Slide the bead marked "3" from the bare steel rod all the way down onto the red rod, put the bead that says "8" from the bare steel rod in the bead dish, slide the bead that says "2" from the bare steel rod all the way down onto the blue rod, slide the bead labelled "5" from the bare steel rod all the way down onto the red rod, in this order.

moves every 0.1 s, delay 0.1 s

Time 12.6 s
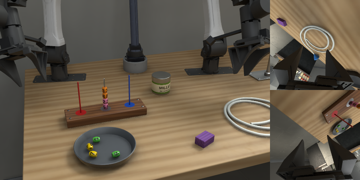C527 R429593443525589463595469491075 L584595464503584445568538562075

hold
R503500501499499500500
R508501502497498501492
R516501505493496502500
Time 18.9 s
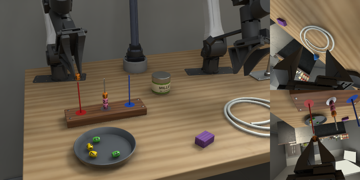C527 R462588437538561430590495544015 L584595464503584445568538562075

R500506501
R499506500
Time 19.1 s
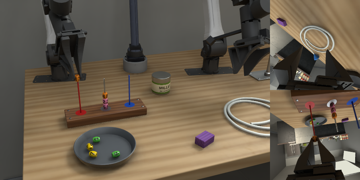C527 R461590438538561431589496545015 L584595464503584445568538562075

R499506501
R500508502501499501500
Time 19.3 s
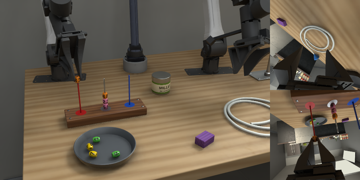C527 R461590437538561430589496545015 L584595464503584445568538562075

R499509502
hold
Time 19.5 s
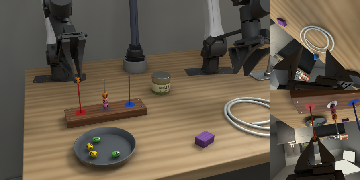C527 R461591437538561430589496545015 L584595464503584445568538562075

R499505502
hold
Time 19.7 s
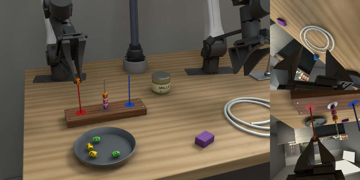C527 R461592438538561430589496545015 L584595464503584445568538562075

hold
R500512502501500500500
R501522501
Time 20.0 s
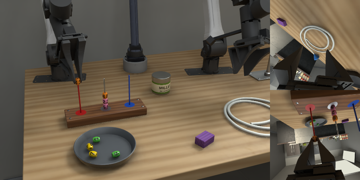C527 R461592438538561430589496545015 L584595464503584445568538562075

R499534501501501499500
R499540502502501499500
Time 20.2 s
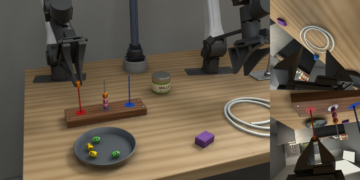C527 R462595438538561430589495545015 L584595464503584445568538562075

R500542502
R500538501
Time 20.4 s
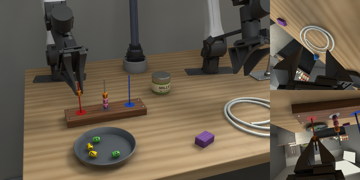C527 R461603438538561430590495544015 L584595464503584445568538562075

R500529501501500499500
R500519501
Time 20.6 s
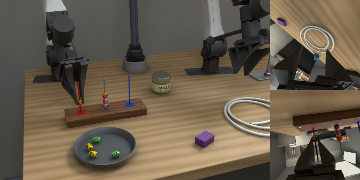C527 R462610438538561431589494544015 L584595464503584445568538562075

R500510501
R500505502501500500519
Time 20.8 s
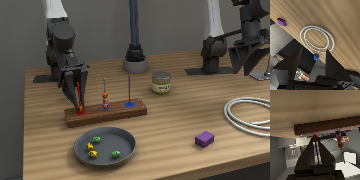C527 R462614437538561431589494544015 L584595464503584445568538562075

hold
hold
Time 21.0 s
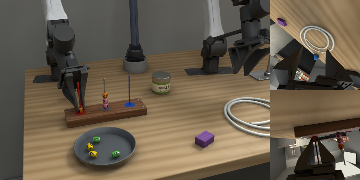C527 R462615438539561431589494545019 L584595464503584445568538562075

hold
hold
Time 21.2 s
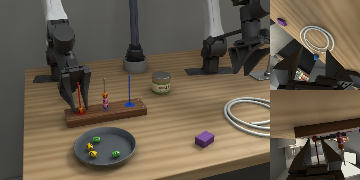C527 R462615438538561431589494544034 L584595464503584445568538562075

hold
R497501508
R495499515
R496494522
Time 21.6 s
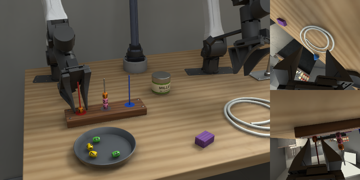C527 R461615438538561431589494544034 L584595464503584445568538562075

R502488523500501500500
R518481519500501501500
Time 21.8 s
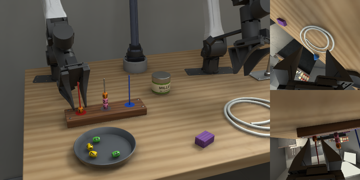C527 R460614442538561431589494544034 L584595464503584445568538562075

R531477514
R535479508501501501500
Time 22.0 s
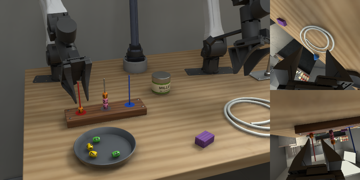C527 R463610446538561431590494544034 L584595464503584445568538562075

R531485502
R525494494
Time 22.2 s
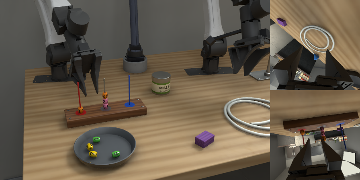C527 R470606448538562431590494544034 L584595464503584445569538562075

R519500487500500500500
R514503485
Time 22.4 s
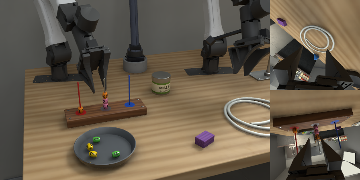C527 R475604447537562431590495543034 L584595464503584445568538562075

R509503486
hold
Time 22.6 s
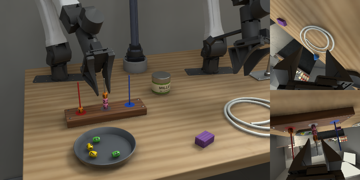C527 R478605445537562431590495544034 L584595464503584445568538562075

hold
hold
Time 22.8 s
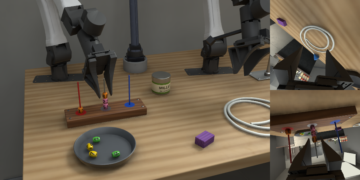C527 R479606443537562431590495544034 L584595464503584445568538562075

R500499498
hold
hold
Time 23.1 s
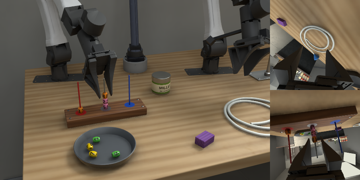C527 R479606443537562431590495543034 L584595464503584445568538562075

hold
R500500499500500500477
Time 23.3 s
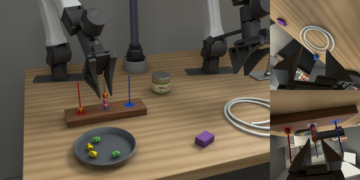C527 R479606443537562431590495543034 L584595464503584445568538562075

hold
hold
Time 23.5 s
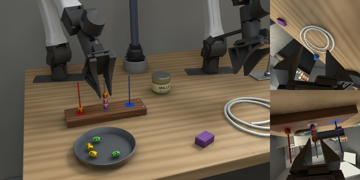C527 R479606443537562431590495543019 L584595464503584445568538562075

hold
R500499500
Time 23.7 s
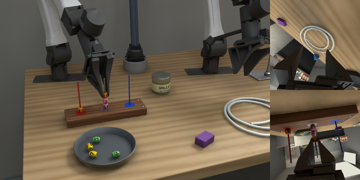C527 R479606443537562431590495543015 L584595464503584445568538562075

R501494500500500500495
R500487499
R500477499
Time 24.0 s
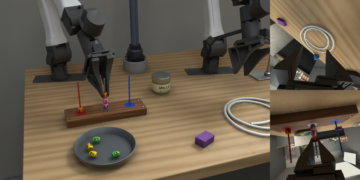C527 R479605443537562431590495543015 L584595464503584445568538562075

R501469500
R499464499
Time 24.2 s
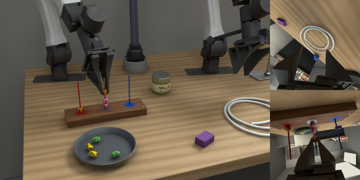C527 R479602443537562431590495543015 L584595464503584445568538562075

R499463499500499500500
R499467496500497500500
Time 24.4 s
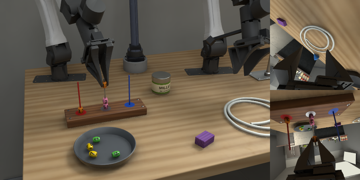C527 R479595443537562431590495543015 L584595464503584445568538562075

R498472490501496500500
R497481479501492501500
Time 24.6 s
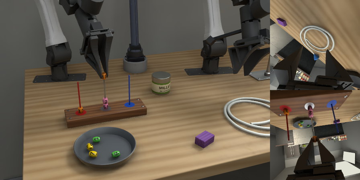C527 R479589442538563432589495545015 L584595464503584445568538562075

R496489469501488501500
R497497463502485501500
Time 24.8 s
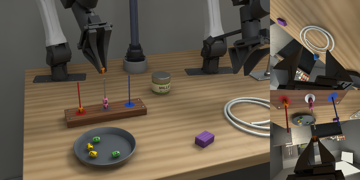C527 R478584439540563434587495549015 L584595464503584445568538562075

R498502462502483500500
R500505462502482501500
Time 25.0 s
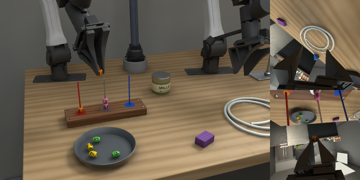C527 R478584432546564439582495557015 L584595464503584445568538562075

R500508464502482501500
R503512467502481501500
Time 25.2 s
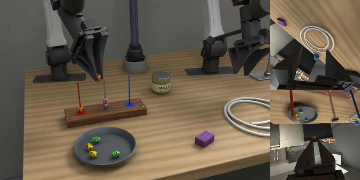C527 R478585424553565446575494566015 L584595464503584445568538562075

R504517470502482501500
R506522473502482501500
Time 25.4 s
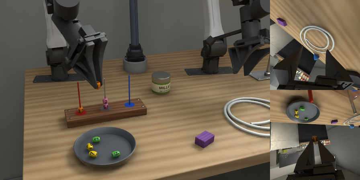C527 R478587418559566454565494575015 L584595464503584445568538562075

R507526475502482501500
R510531479502482501500
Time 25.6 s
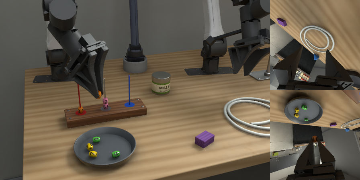C527 R479591412563568462556494583015 L584595464503584445568538562075

R511534483502483502500
R511535488501486501500
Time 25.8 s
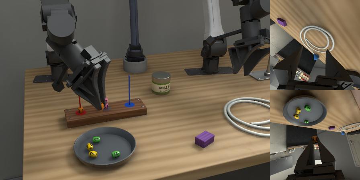C527 R481596408567568471545493589015 L584595464503584445568538562075

R507535490501490500500
R503530496501495500500
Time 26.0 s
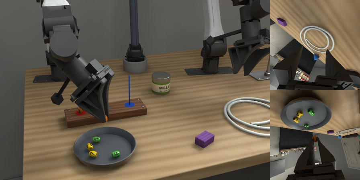C527 R484603405569570479536493593015 L584595464503584445568538562075

R501521498
R500511499500499500500
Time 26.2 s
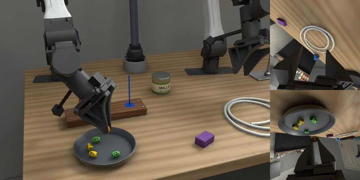C527 R485610405569570483532492594015 L584595464503584445568538562075

hold
hold
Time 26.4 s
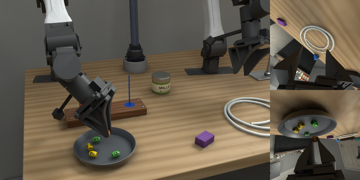C527 R485611405569570483531492595015 L584595464503584445568538562075

hold
R500509500
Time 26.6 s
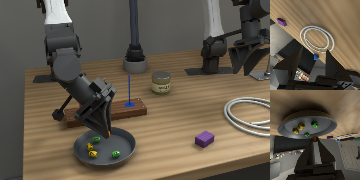C527 R485612405569570483531492595015 L584595464503584445568538562075

R499516500500500501500
R501519501
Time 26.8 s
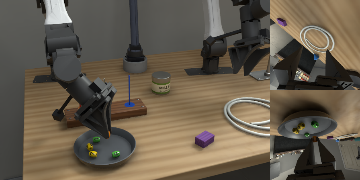C527 R484612404569570483531492595015 L584595464503584445568538562075

R499518499
R499515499
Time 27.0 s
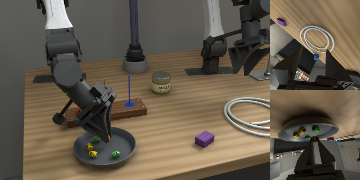C527 R485616405569570483531492595015 L584595464503584445568538562075

R501512500
R501508500501500500500
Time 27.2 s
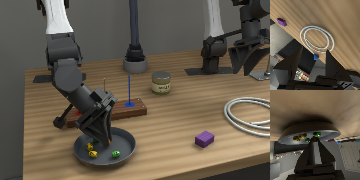C527 R484618404569570483532492595015 L584595464503584445568538562075

R499506500501501500513
R501506501
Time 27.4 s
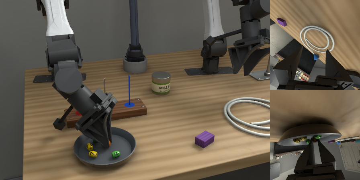C527 R484619404569570482532492594015 L584595464503584445568538562075

hold
hold
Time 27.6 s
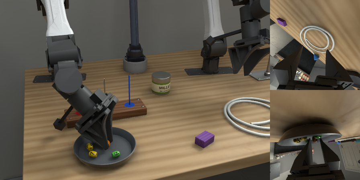C527 R485619404569570482532492594028 L584595464503584445568538562075

hold
hold
R499493500500500500500
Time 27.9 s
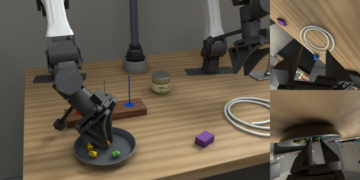C527 R485619404569570483532492594028 L584595464503584445568538562075

R499480500499500500506
R499464501499502500500
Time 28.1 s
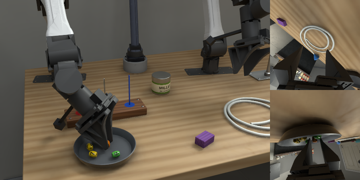C527 R484618404569570483532492594032 L584595464503584445568538562075

R495453502498506499500
R492452506497510499500
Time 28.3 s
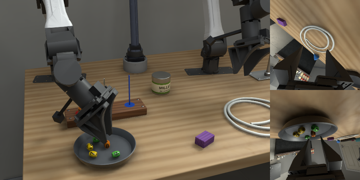C527 R484612405569570482534492594034 L584595464503584445568538562075

R489457510497515498500
R487464516498518498500
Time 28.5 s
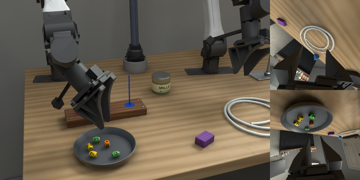C527 R482602406568569475541493591034 L584595464503584445568538562075

R487469521499519498500
R488474524499519499500
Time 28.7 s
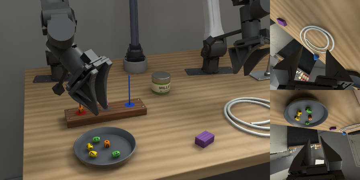C527 R480595409565567465552494585034 L584595464503584445568538562075

R491477527498519499500
R495480531498518499500
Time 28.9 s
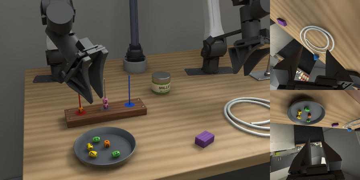C527 R478590414560567456563494578034 L584595464503584445568538562075

R496482534498518498500
R498487539498519498500
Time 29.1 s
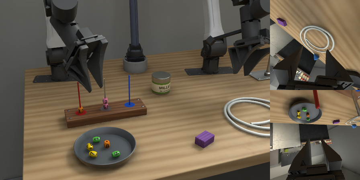C527 R477586420555565448571495570034 L584595464503584445568538562075

R499491543498519499500
R502497544498517500500
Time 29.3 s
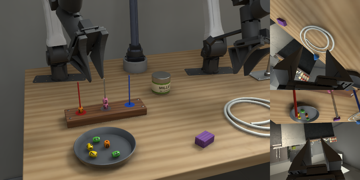C527 R477584428549563440580495560034 L584595464503584445568538562075

R503504541499515500500
R503516532500511500500
